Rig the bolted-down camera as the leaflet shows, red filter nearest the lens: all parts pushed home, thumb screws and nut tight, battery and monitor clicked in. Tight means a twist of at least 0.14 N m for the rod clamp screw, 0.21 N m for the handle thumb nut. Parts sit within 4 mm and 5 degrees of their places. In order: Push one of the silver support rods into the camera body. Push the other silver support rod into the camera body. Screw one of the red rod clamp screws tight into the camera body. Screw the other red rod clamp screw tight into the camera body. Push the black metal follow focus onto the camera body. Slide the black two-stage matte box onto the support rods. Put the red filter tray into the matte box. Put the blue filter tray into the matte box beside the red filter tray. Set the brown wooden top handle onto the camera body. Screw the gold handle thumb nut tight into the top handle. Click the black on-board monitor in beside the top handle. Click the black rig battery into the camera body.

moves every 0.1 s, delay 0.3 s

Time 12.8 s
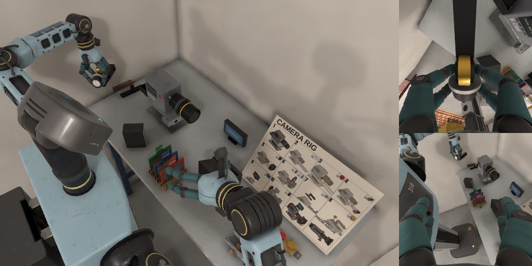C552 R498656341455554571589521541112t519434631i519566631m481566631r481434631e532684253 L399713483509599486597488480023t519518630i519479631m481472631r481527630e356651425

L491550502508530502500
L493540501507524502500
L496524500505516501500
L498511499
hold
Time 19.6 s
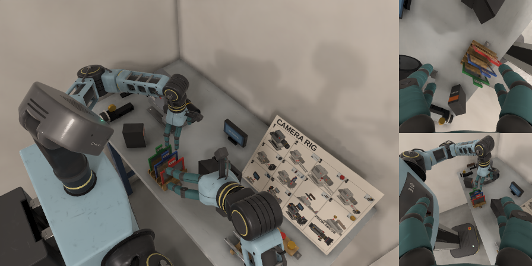C552 R498656341455554571589521541112t519434631i519566631m481566631r481434631e532684253 L480724425499600500465500406106t519561631i519439631m481439631r481561631e409683447

L565488452499523498500
L560496456499522498500
L542512468500516498500
L523525482500509498500
L508524494
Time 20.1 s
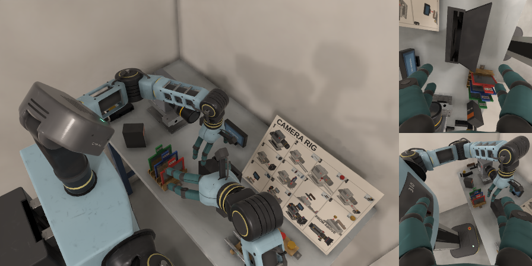C552 R498656340455554571589521541112t519434631i519566631m481566631r481434631e532684253 L509720404498600500434499425106t519561631i519439631m481439631r481561631e442678437

L501515500
hold
hold
hold
hold
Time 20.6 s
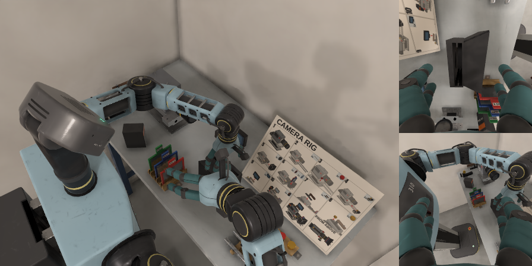C552 R498656340455554571589521541112t519434631i519566631m481566631r481434631e532684253 L521726395499600500424500435106t519561631i519439631m481439631r481561631e452679429

hold
hold
L497500502
L496500502
hold
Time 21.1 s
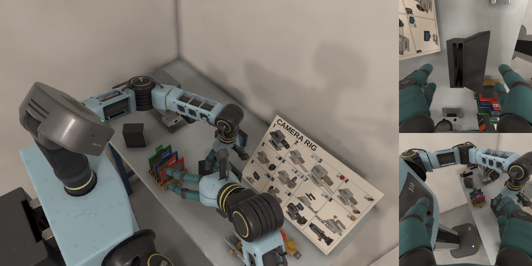C552 R499656340454554571589521541112t519434631i519566631m481566631r481434631e532684253 L521727395500600500424500435106t519561631i519439631m481439631r481561631e452679429

hold
hold
L498512500
L497525499500501500500
L497534499
L497534500
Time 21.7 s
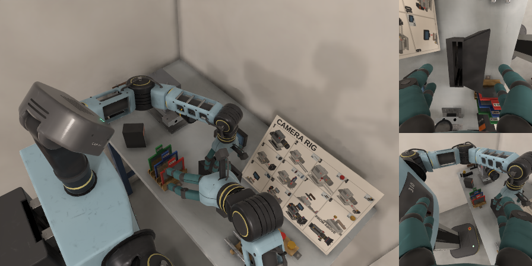C552 R499656340455554571589521541112t519434631i519566631m481566631r481434631e532684253 L520727396500600500424500435106t519561631i519439631m481439631r481561631e452679429

L498528500
L498521500
L498512500
L498506500
hold
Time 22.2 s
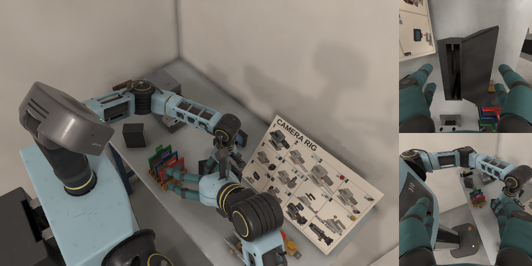C552 R499656340455554571589521541112t519434631i519566631m481566631r481434631e532684253 L520739396499600500424500435106t519561631i519439631m481439631r481561631e451684429

hold
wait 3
Lt500489500i500512500m500512500r500488500
hold
Lt500489500i500512500m500511500r500488500
Lt500490500i500512500m500511500r500489500
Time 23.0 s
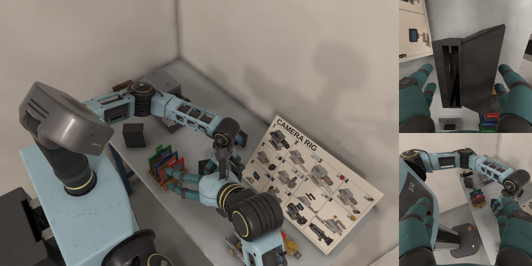C552 R499656340455554571589521541112t519434631i519566631m481566631r481434631e532684253 L520742396500600500424500435106t519561631i519439631m481439631r481561631e451685428

Lt500489500i500506500m500511500r500488500
Lt500496500i500510501m500509501r500491501
Lt500484500i500531498m500530498r500472498
Lt500472497i500550490m500549491r500455491
Lt500468495i500554486m500553487r500450487
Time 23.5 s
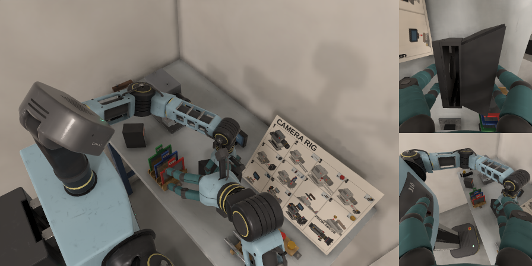C552 R499656340454554571589521541112t519434631i519566631m481566631r481434631e532684253 L520742396500600500424500435081t519548631i519450631m481451631r481548631e451685428

Lr500452488
Lt500472496m500553486r500454488
Li500552487m500552488r500455489
hold
hold
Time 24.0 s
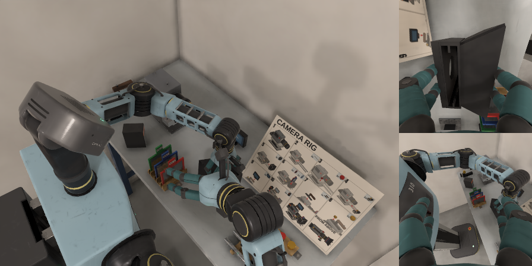C552 R499656340455554571589521541112t519434631i519566631m481566631r481434631e532684253 L520742396500600500424500435075t519542630i519451631m481451631r481543631e450685428

hold
hold
hold
L498499499
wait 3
L499490500
L497481499
L490472493
L479470484
L465474472
L455481464
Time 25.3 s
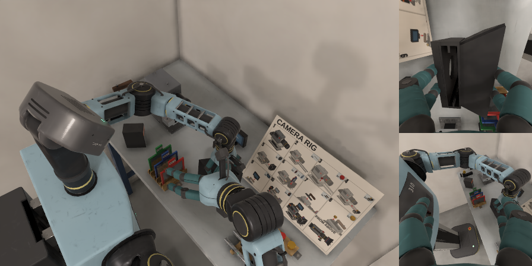C552 R499656340454554571589521541112t519434631i519566631m481566631r481434631e532684253 L520740395500600500424500435075t519542630i519451631m481451631r481542631e451684429

L455496464
L463509470
L476520481e495516498
L488523491
L495517497500500500500
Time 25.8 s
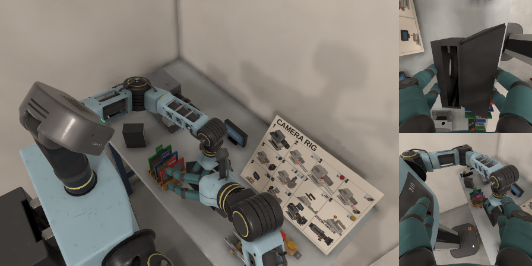C552 R498656340454554571589521541112t519434631i519566631m481566631r481434631e532684253 L507731384501600500424501435075t519542630i519451631m481451631r481542631e447683432

hold
hold
hold
L498499500
hold
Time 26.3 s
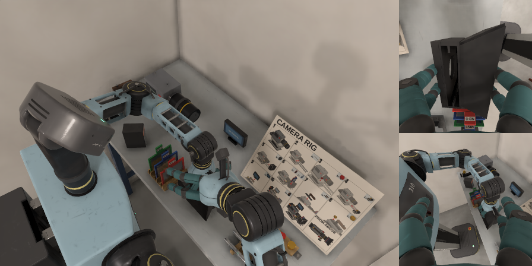C552 R499656340454554571589521541112t519434631i519566631m481566631r481434631e532684253 L502738380500600500424500435075t519542630i519451631m481451631r481542631e445688432

L499500501
L499502500502500498500
L499504500503499497500
L499505500503499497500
L499506500
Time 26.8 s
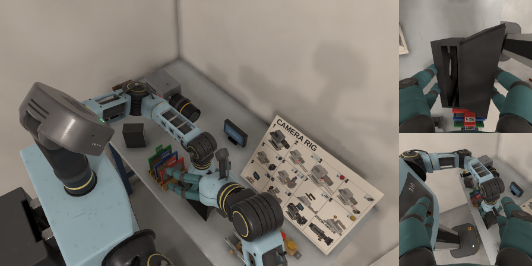C552 R499656340455554571589521541112t519434631i519566631m481566631r481434631e532684253 L502739380500600500424500435075t519542630i519451631m481451631r481542631e445688432

L499506500501500499500
L498506500
L498506500
L498506500
L499498500
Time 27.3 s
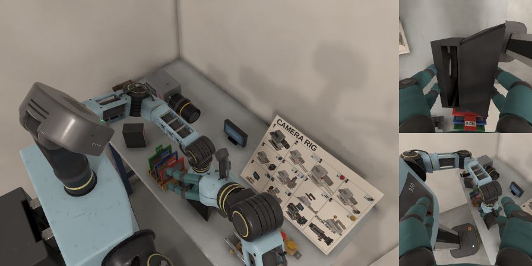C552 R499656340455554571589521541112t519434631i519566631m481566631r481434631e532684253 L502742380503600504425505435075t519542630i519451631m481451631r481542631e445689431

L499498501
hold
hold
hold
hold
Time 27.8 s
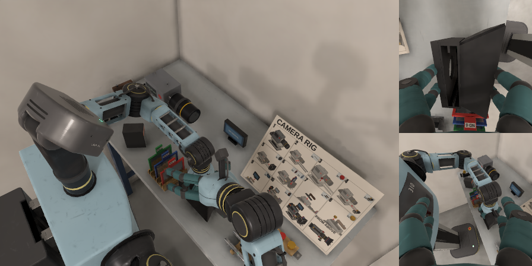C552 R498656340455554571589521541112t519434631i519566631m481566631r481434631e532684253 L502742380503600504424505435075t519542630i519451631m481451631r481542631e445689431

L498500500t500481499i500538495m500538495r500468495
Lt500495500i500511500m500511500r500490500
Lt500501500i500499500m500499500r500501500
Lt500503500i500497500m500497500r500503500
L499499500t500506500i500496500m500496500r500506500
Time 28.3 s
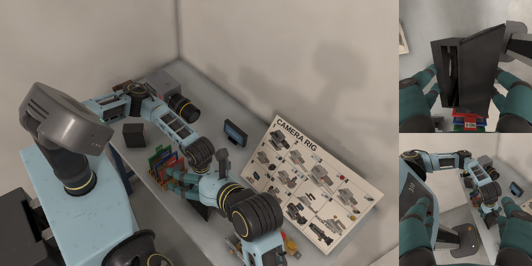C552 R498656340455554571589521541112t519434631i519566631m481566631r481434631e532684253 L502742380503600504424505435075t519542630i519451631m481451631r481542631e445689431

Lt500518500i500485500m500485500r500518500
Lt500519500m500485500r500519500
Lt500511500i500494500m500493500r500512500
Lt500502500i500503500m500503500r500503500
Lt500497500i500505500
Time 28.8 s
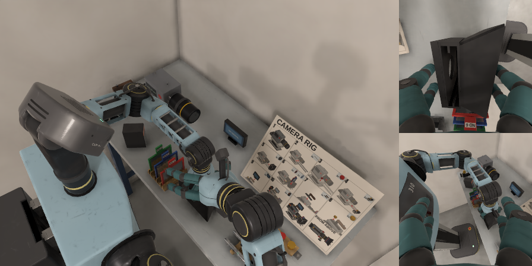C552 R499656340454554571589521541112t519434631i519566631m481566631r481434631e532684253 L502742380503600504424505435098t519555631i519440631m481440632r481554631e445689431

hold
Lt500499500
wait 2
L498490500
L498480499
L498470499
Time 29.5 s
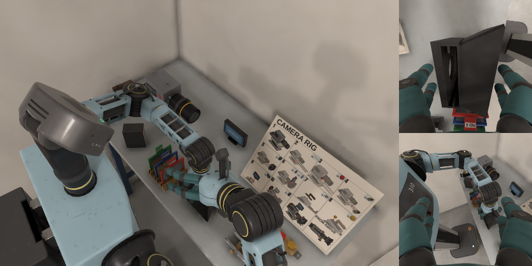C552 R499656340455554571589521541112t519434631i519566631m481566631r481434631e532684253 L502742380503600504424505435104t519560631i519440631m481440632r481561631e445689431

L498465499
L498465499
L497469499
L498479499
hold
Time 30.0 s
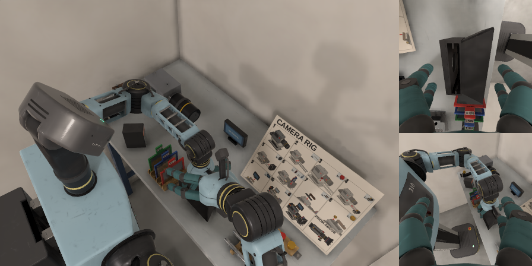C552 R498656340454554571589521541112t519434631i519566631m481566631r481434631e532684253 L502734380503600504424505435104t519560631i519440631m481440632r481561631e446686432

hold
hold
hold
B503500497
B511499490
B523498479
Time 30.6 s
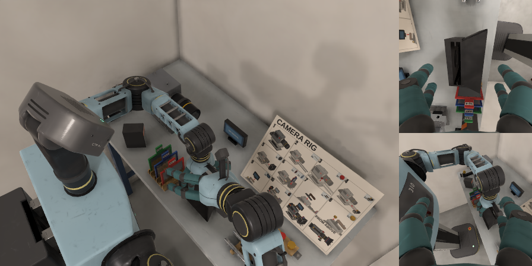C552 R499656340454554571589521541112t519434631i519566631m481566631r481434631e532684253 L501726379503600504424505435104t519560631i519440631m481440632r481561631e448682432

B534497468
B542496461
L503501502 B546495457
B547495456
B544496458
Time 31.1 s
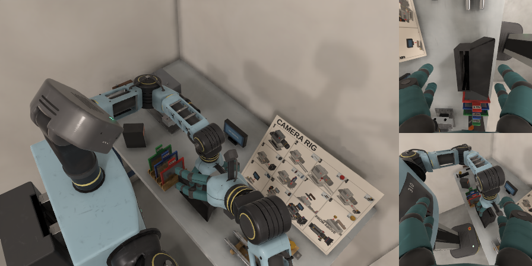C552 R506655340459554574591521535112t519434631i519566631m481566631r481434631e536684251 L511725379504600504421505439104t519560631i519440631m481440632r481561631e462682435

B538496464
B529497473
B518498483
hold
hold
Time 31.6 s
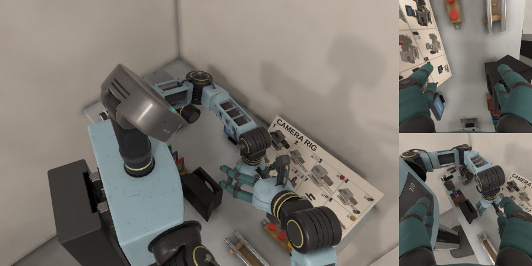C552 R529656339469554579595522522112t519434631i519566631m481566631r481434631e545684246 L539726377504600503413505451104t519560631i519440631m481440632r481561631e500682439

hold
hold
hold
L501502499500493500500t500497500i500503500m500501499r500498500
L499503496500486500500t500487500i500512500m500510499r500488500
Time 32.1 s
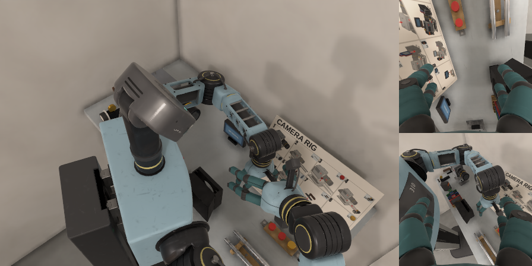C552 R533655337473554580596521518112t519434631i519566631m481566631r481434631e546684244 L546726374504600503411505455104t519560631i519440631m481440632r481561631e507682439

L496505493500478500500i500512500m500511499r500488500e505496495
L495507491500472500500t500487500i500512500m500512500r500488500e506495494
L496508490501467500500t500487500i500512500m500512500r500489500
L497509489501464500500t500487500i500512500m500513500r500488500
L497509489500463500500t500488500i500512500m500512500r500488500
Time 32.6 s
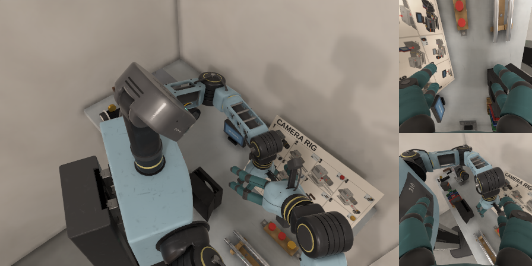C552 R535656338473554580596521518112t519434631i519566631m481566631r481434631e546684245 L546727373503600504418505444086t519550631i519448631m481447631r481553631e508682438

L497509489500463499500t500488500i500512500m500512500r500489500
L496509489500463499500t500488500i500512500m500512500r500488500e505503490
L495509489500463500500t500490500i500512500m500512500r500488500e506498491
L496509489500463500500t500495500i500511500m500511500r500488500
L496509489500462500500t500497500i500505500m500505500r500495500
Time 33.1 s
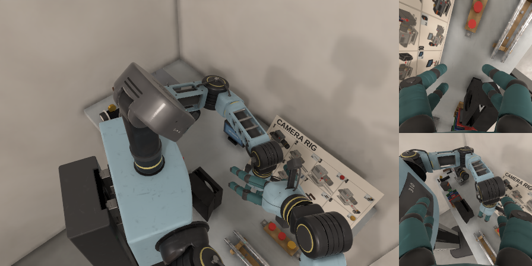C552 R535656337473554580596521518112t519434631i519566631m481566631r481434631e546684245 L545730369501600505451505413055t519534631i519462631m481462631r481539631e510684434

L496509489501462500500t500500501i500501500r500498500
L496509489501463500500t500494499i500508498m500508498r500492498
L496509488501463500500t500499500i500502500m500501500r500498500
L496509489500463499500m500502500r500498500
L496509489500463499500
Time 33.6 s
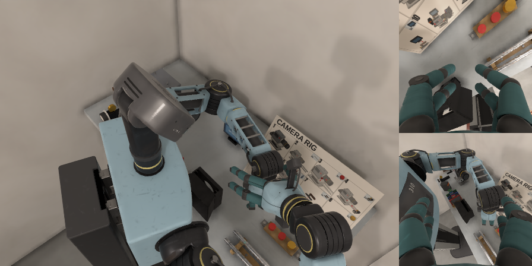C552 R535656337473554580596521518112t519434631i519566631m481566631r481434631e546684245 L544735364497600506509506401031t519523631i519476631m481475631r481525631e512685430

L496509489500463499500
L496509489500463500500
L496509489500462500500
L496509489501462500500
L496509489501463500500
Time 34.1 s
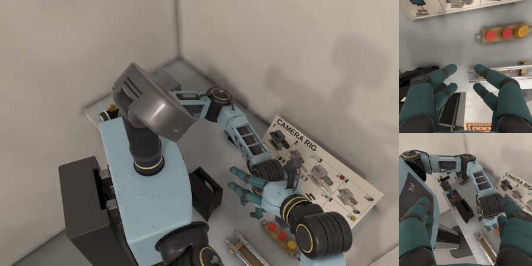C552 R534656337473554580596521518112t519434631i519566631m481566631r481434631e546684245 L543739359495600504559507419027t519522631i519479631m481478631r481522631e513689425

L496509489500463500500e496515490
L496509489500463500500
L496509489500463500500
L496509489501463500500
L496509489500463500500
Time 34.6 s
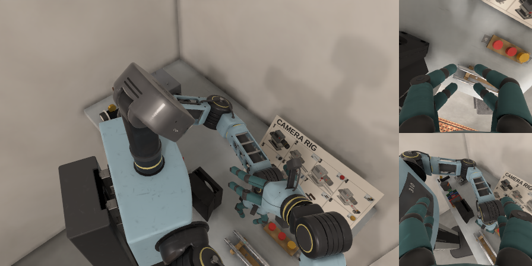C552 R534656337473554580596521518112t519434631i519566631m481566631r481434631e546684245 L542743354493600502592508462027t519522631i519478631m481478631r481522631e512694421

L496509489500462499500
L496509489500462499500
L496509489501463500500
L496511489501464500500
L496516489500467500500
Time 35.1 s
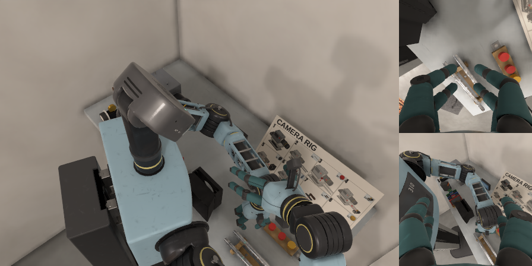C552 R535656337473554580596521518112t519434631i519566631m481566631r481434631e546684245 L541747349492600498599508515027t519522631i519478631m481478631r481522631e510700418

L496525492500475500500
L496532495500484500500
L496526497
hold
hold
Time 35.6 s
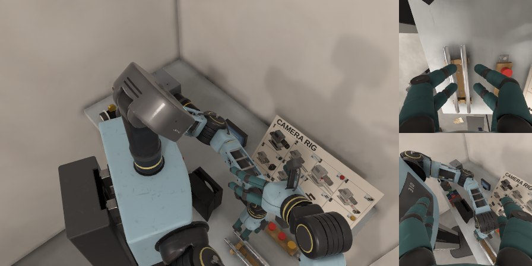C552 R534656337473554580596521518112t519434631i519566631m481566631r481434631e546684245 L540753344494600496579508560027t519522631i519478631m481478631r481522631e507706414

hold
hold
L499510499500500499500
L498521498
L498528498
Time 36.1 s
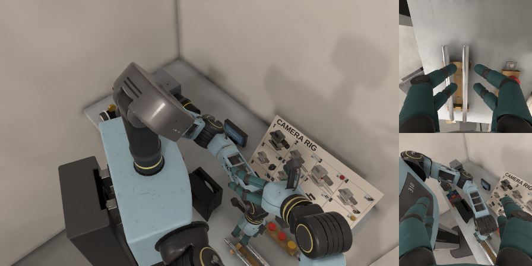C552 R534656337473554580596521518112t519434631i519566631m481566631r481434631e546684245 L539760343494600495575508565027t519522631i519478631m481478631r481522631e506708413

L498528498
L498523499
L498518500
hold
L498505500
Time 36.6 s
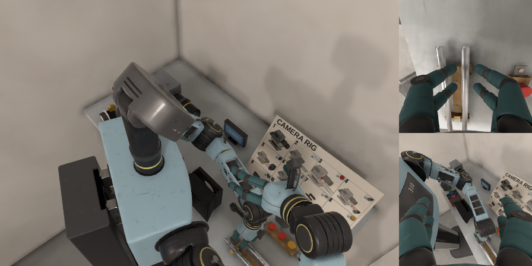C552 R534656337473554580596521518112t519434631i519566631m481566631r481434631e546684245 L539769342494600496575507565027t519522631i519478631m481478631r481522631e504710412

hold
hold
hold
Lt500495500i500505500m500505500r500495500
hold
Lt500495500i500505500r500495500
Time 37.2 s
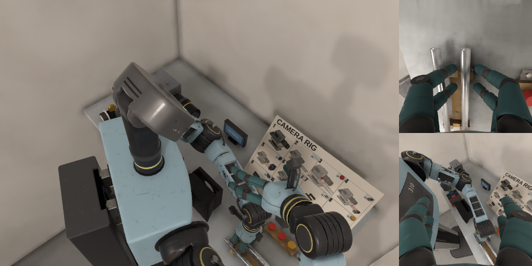C552 R534656337473554580596521518112t519434631i519566631m481566631r481434631e546684245 L539772342495600495575507565027t519522631i519478631m481478631r481522631e503711411

Lt500495500i500505500m500505500r500495500
Lt500495500i500505500m500505500r500495500
Lt500495500i500505500r500495500
Lt500497500i500506500m500505500r500495500
Lt500498499i500503499m500502499r500498499
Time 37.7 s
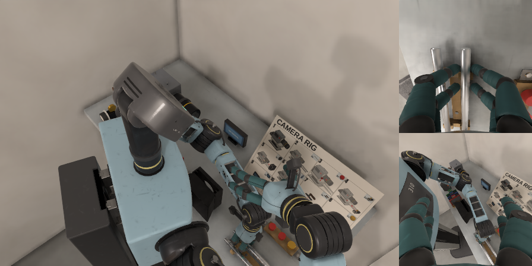C552 R534656337473554580596521518112t519434631i519566631m481566631r481434631e546684245 L539772342495600495575507565015t519515631i519484631m481484631r481516631e503711411

Lt500488494i500519491m500518492r500482492
Lt500477487i500533479m500532480r500468480
Lt500471482i500541469m500540470r500460470
Lt500477487i500535477m500534478r500466478
L499499501t500481491i500530482m500529483r500471483
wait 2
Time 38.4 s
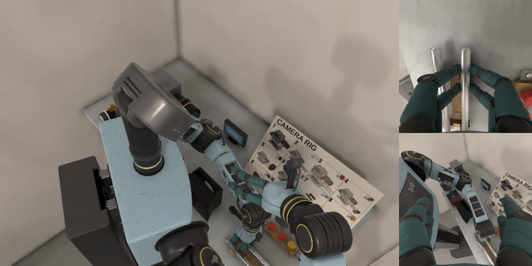C552 R534656338473554580596521518112t519434631i519566631m481566631r481434631e546684245 L539772342495600495575507565008t519512630i519488631m481488630r481512630e503711411

L499489501
L499478502500502499500
L500469510499509499500e503493513
L501467520498517498500t500479489i500532479m500531481r500469481
L502471530498526498500t500477487i500536475m500535477r500466477
L502477537498533498500t500474485i500539471m500538473r500463473
L501477540498537498500t500473484i500540470m500539471r500461471
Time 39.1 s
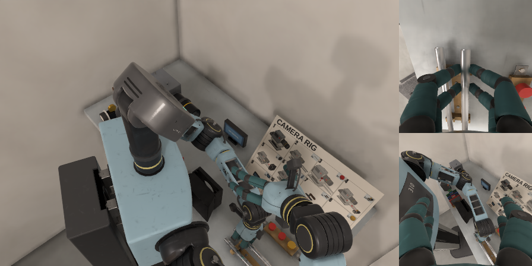C552 R535656337473554580596521518112t519434631i519566631m481566631r481434631e546684245 L539767343495600495577507563008t519512630i519488631m481487630r481512630e504710413

L499473541497538498500
L497466540497538498500
L495460539497538498500
L493457539497538498500
L493456539497538498500
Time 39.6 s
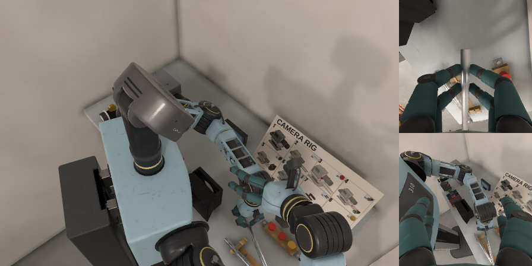C552 R535656338473554580596521518112t519434631i519566631m481566631r481434631e546684245 L540756357496600494597505523008t519512630i519488631m481488630r481512630e504703427

L491460539498538498500
L490466538498538498500
L487477537498538498500
L485487535497539498500
L484494534497539498500
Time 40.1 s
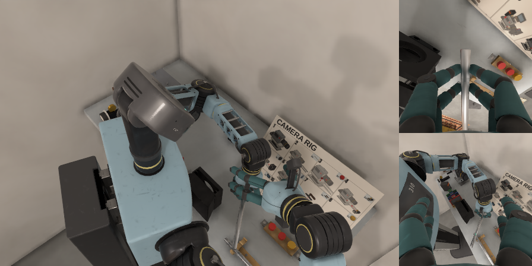C552 R534656338473554580596521518112t519434631i519566631m481566631r481434631e546684245 L538739373497600492595501469008t519512630i519488631m481488630r481512630e499693442

L483498533497538498500
L483499533497538498500
L482500532497538498500
L482500532498538498500
L483500531498538498500
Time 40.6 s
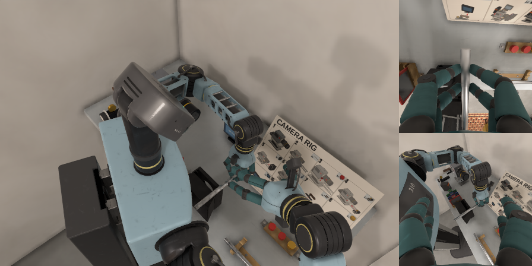C552 R534656338473554580596521518112t519434631i519566631m481566631r481434631e546684245 L532733388495599490564495423008t519512630i519488631m481488630r481512630e488687454

L483500530498538498500
L484500529497538498500
L483500528497537498500
L482499528497537498500
L478499526497538498500
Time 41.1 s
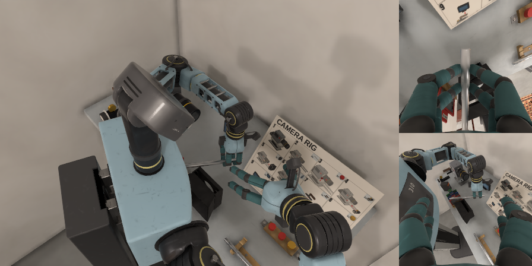C552 R534656338473554580596521518112t519434631i519566631m481566631r481434631e546684245 L525733401493599490514491401008t519512630i519488631m481488630r481512630e475683462

L473499523498538497500
L468500520498537497500
L465500517498535498500
L468500513498530499500
L474499510498525499500
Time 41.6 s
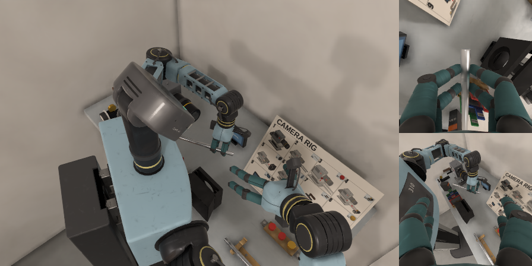C552 R534656338473554580596521518112t519434631i519566631m481566631r481434631e546684245 L517733413492599489460487409008t519512630i519488631m481488630r481512630e461678466

L483499506499516500500
hold
hold
L499500500
hold
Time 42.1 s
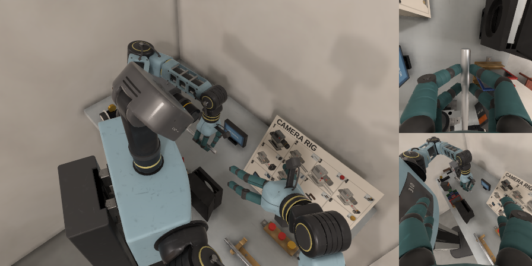C552 R534656338473554580596521518112t519434631i519566631m481566631r481434631e546684245 L505733418491599490427487433008t519512630i519488631m481488630r481512630e447673466

Lt500474485i500540469
L499507500
L499520500
L500538501
L502553502
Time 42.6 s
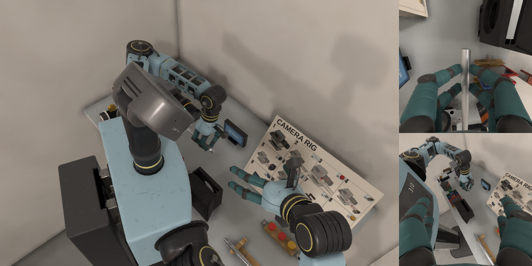C552 R534656338473554580596521518112t519434631i519566631m481566631r481434631e546684245 L505733419490599490425486435008t519512630i519488631m481488630r481512630e447672466

L509558512
L521553527
L531540540
L537524546
L533512543
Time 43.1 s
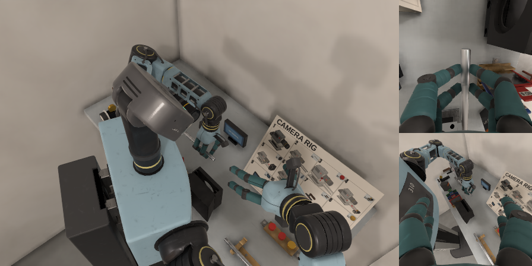C552 R534656338473554580596521518112t519434631i519566631m481566631r481434631e546684245 L506749420489599490425485435007t519512630i519488631m481488630r481512630e449678466

L523505536
L512502526
hold
hold
hold
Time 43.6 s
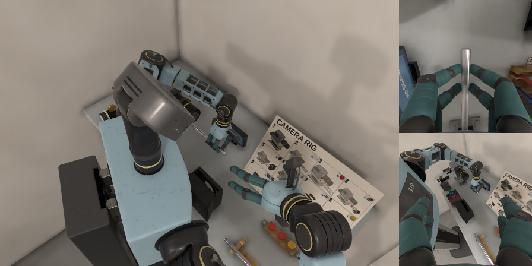C552 R535656338473554580596521518112t519434631i519566631m481566631r481434631e546684245 L518760435489599490425485435007t519512630i519488631m481488630r481512630e455682465

hold
hold
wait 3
L500500499
hold
hold
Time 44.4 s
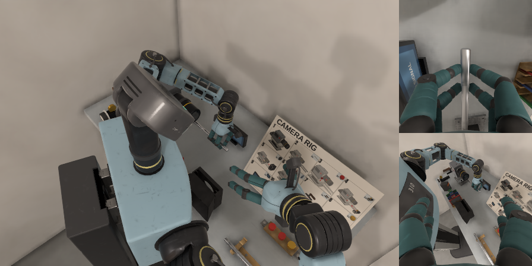C552 R534656338473554580596521518112t519434631i519566631m481566631r481434631e546684245 L520760440490599490425486435007t519512630i519488631m481488630r481512630e455682465

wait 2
L497498501
L495497502
L494497503
L494498504
L494499505
L494499505
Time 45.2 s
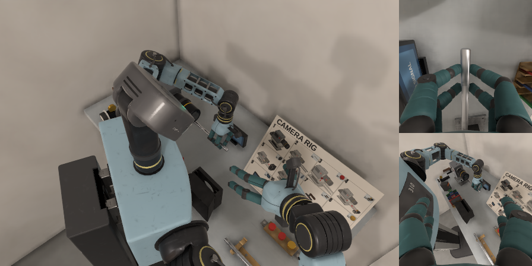C552 R534656338473554580596521518112t519434631i519566631m481566631r481434631e546684245 L520760440490599490425486435007t519512630i519488631m481488630r481512630e455682465

L494499505501500501500
L495499504
hold
hold
hold
